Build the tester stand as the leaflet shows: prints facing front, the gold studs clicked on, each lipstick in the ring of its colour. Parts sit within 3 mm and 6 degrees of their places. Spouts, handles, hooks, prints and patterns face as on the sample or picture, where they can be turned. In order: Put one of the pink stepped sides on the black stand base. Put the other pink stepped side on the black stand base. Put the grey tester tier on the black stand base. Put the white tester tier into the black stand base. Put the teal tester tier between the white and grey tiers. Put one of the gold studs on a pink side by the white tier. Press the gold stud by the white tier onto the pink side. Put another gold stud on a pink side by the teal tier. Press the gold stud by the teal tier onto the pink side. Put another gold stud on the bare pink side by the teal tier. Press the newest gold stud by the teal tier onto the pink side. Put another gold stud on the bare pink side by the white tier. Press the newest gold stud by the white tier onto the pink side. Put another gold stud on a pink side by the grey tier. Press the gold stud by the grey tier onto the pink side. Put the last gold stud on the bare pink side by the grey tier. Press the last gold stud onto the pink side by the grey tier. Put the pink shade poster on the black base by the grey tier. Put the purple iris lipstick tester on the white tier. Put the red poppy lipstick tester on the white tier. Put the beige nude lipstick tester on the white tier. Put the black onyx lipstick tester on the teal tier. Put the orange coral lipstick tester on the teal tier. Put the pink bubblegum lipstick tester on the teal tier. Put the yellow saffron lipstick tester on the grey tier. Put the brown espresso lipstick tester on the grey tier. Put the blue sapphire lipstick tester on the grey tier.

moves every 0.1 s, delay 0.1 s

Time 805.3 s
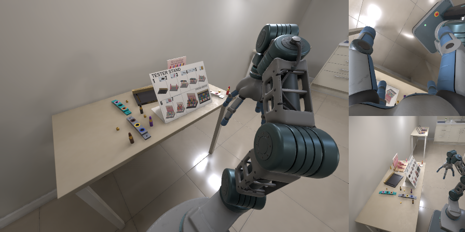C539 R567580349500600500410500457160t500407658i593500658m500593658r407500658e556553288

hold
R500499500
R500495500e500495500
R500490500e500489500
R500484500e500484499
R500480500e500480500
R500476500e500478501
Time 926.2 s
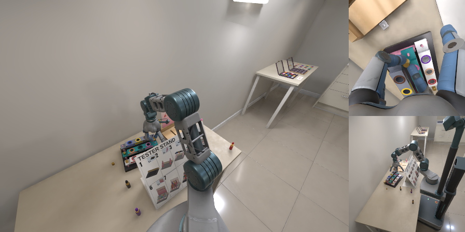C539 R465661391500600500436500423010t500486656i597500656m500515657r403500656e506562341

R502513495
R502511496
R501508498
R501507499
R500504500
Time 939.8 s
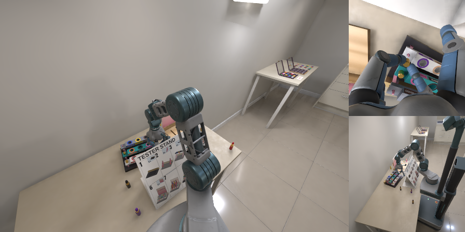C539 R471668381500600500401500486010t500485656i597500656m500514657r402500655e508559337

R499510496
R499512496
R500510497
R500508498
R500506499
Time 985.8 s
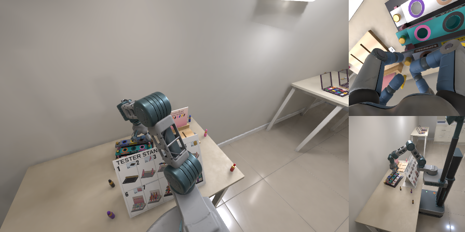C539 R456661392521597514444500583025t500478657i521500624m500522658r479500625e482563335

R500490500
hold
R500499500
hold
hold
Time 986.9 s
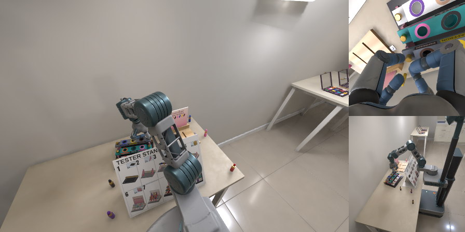C539 R456658392521597514444500583017t500483659i521500624m500518658r479500625e482562334

Rt500508498m500497500
Rt500508497m500497500
Rt500506498m500497500
Rm500496499
Rm500495499
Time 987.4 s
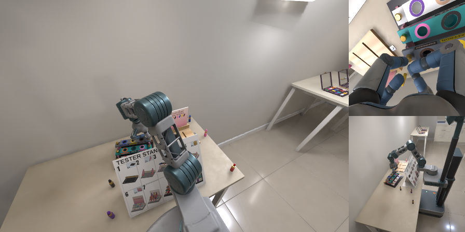C539 R456658392521597514444500583002t500493656i521500624m500514658r479500625e482562334

Rm500495499
Rm500495498
R500501500m500494498
R500502501
R500504501
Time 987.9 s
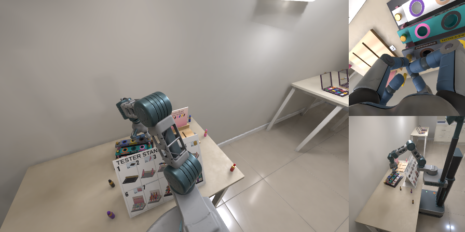C539 R456658392521597514444500583000t500493656i521500624m500510657r479500625e482562334

R500505501
R501506500
R501507500m500496498
R501511500t500503499m500495497
R502514500t500504498m500493496
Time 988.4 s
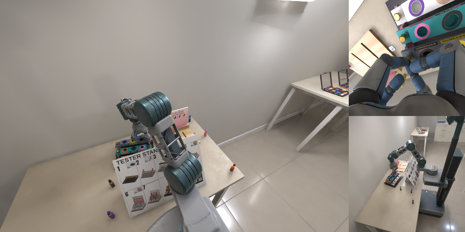C539 R455659392521597515444500583000t500492656i521500624m500508656r479500625e482563335

R502515501t500505498
Rt500506497m500494497
R501515501t500507497
hold
hold
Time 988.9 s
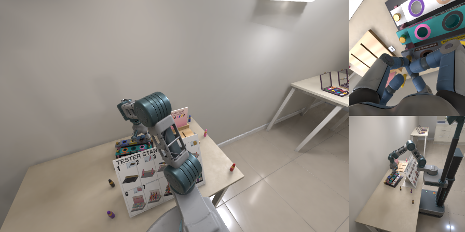C539 R455660393521597515444499583000t500493656i521500624m500509656r479500625e481563336

R501506501
R501498501
R500488501
R500478501t500500499
R500476500t500499500
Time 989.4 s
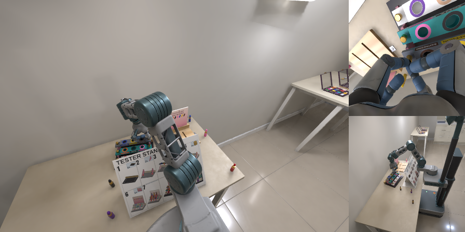C539 R456656392521597514444500583000t500495655i521500624m500510656r479500625e483561333

R499482500
R499491500
hold
hold
R500500500
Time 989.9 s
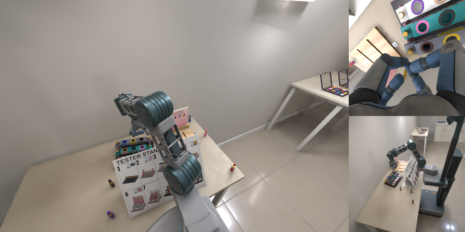C539 R456650392521597514444500583000t500492656i521500624m500508656r479500625e483561332

Rt500494503i504500507m500502501r496500507
Rt500476508i520500524m500526508r480500524
Rt500441508i548500534m500556509r452500534
Rt500432502i565500527m500570504r435500527
Rt500444495i552500513m500563495r448500512
Rt500467493m500541492r470500501
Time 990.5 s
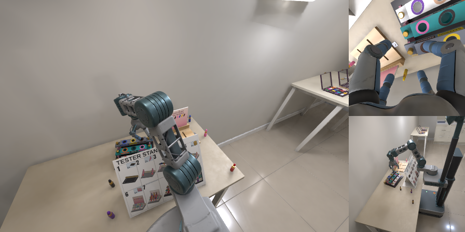C539 R456650392521597514444500583112t500432665i570500660m500562665r430500660e483561332

Rt500482494i513500498m500522493r485500497
Rt500491497i508500498m500510497
Rt500498499i502500499m500501499r498500499
R507495501500498501500t500511499i490500499m500489499r511500499
R517488502499495502500t500512500r511500500
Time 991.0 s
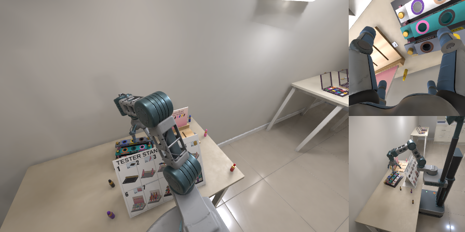C539 R457649392521597515443500582160t500410658i589500658m500590658r411500658e485560332

R528479504498492502500t500511499i489500499m500489499r511500499
R536473506497490503500t500511500i489500500m500489500r511500500
R540469506497489503500t500512500i488500500m500488500r511500500
R543468507498489503500t500512500i488500500m500487500r512500500
R543469510498488503500t500511500i489500500m500488500r511500500
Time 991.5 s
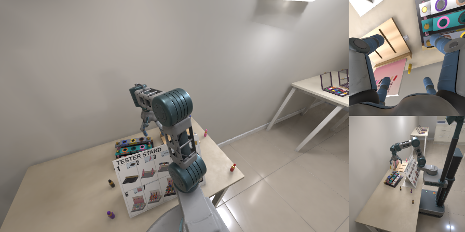C539 R474636395513598514430499571122t500430658i571500658m500571657r428500658e502555327

R542471514498487504500t500512500i489500500m500488500r511500500
R539475523498487504500t500512500i488500500m500488500r511500500
R535481532499486504500t500512500i488500500m500488500r511500500
R528489541499486504500t500512500i488500500m500488500r511500500
R523494547499487504500t500512500i488500500m500488500r512500500
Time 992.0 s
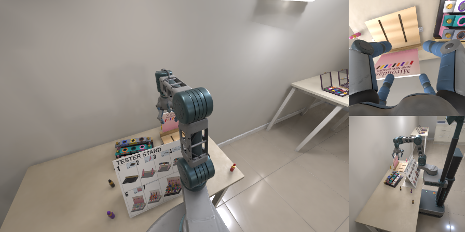C539 R493624409503599513414496552088t500447658i555500658m500554658r444500658e514555332

R519497549500487504500t500512500i488500500m500488500r512500500
R517499548500488504500t500512500i488500500m500488500r512500500
R513504536501491503500t500512500i487500500m500488500r513500500
R508511522501494502500t500512500i487500500m500488500r513500500
R502513509t500513500i487500500m500488500r513500500
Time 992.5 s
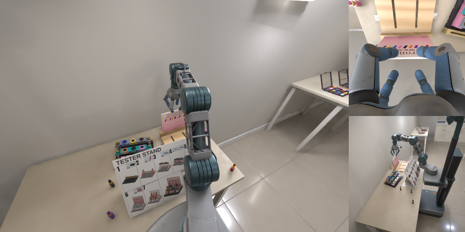C539 R500625428496599512407492536056t500464658i539500658m500539658r460500658e518563348

R500511503t500506500i488500500m500488500r513500500
R500507500t500505500i494500500m500495500r506500500
R500502500i495500500m500494500r506500500
Rt500505498i496500498m500496498r504500498
Rt500501500i498500500m500498500r502500500
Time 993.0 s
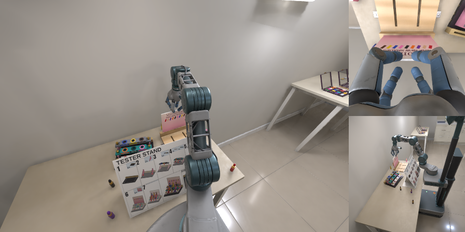C539 R501628430495599513406491534032t500475657i526500658m500526657r474500658e519564351

Rm500499500r501500500
R500503500
R499512500
R499521501500500501500
R500526501
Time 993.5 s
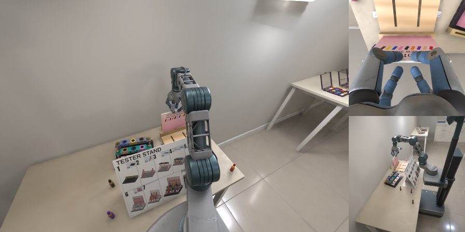C539 R501632430495599513407491534031t500475658i525500658m500525657r474500658e519564351

R501527501
R500527500
R499524500
R500518500
R500511500
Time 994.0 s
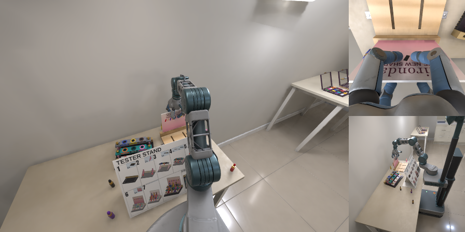C539 R501646430494599512407490534031t500475658i525500658m500525657r474500658e519565353

hold
hold
hold
Rt500506500i494500500m500495500r506500500
hold
R500500500t500506500i494500500m500495500
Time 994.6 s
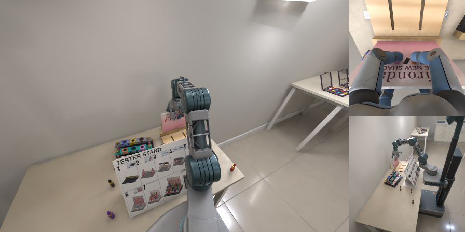C539 R501647430494599513407490534024t500479658i522500658m500522657r478500658e519565353

Rt500506500i494500500m500495500r506500500
Rt500506500i494500500m500495500r506500500
Rt500506500i494500500m500495500r506500500
Ri494500500m500495500r503500500
Rt500503498i496500498m500497498r504500498
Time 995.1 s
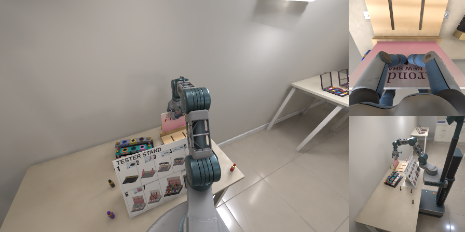C539 R501647430494599513407490534013t500485659i515500659m500517658r483500659e519565353

Rt500510494i486500491m500486492r516500491
Rt500517490i476500484m500476485r526500484
Rt500519488i471500480m500471481r530500480
Ri473500482m500473482
hold
Rm500474483
Rt500517490
hold
R500492500
